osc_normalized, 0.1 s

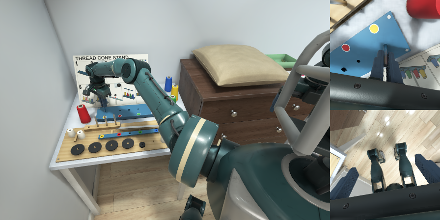R 352 -21 1063, 0 0 -100, 0 -100 0, 110. L 226 781 837, 0 0 -100, 9 100 0, 7. Base. Camera -216 168 1417, 66 35 -66, 50 -87 4

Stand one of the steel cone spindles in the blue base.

[0.000, 0.000, 0.000, 0.000, 0.000, 0.000, -1.00, 0.000, 0.000, -0.018, 0.000, 0.000, 0.000, 1.00, 0.000, 0.000, 0.000]
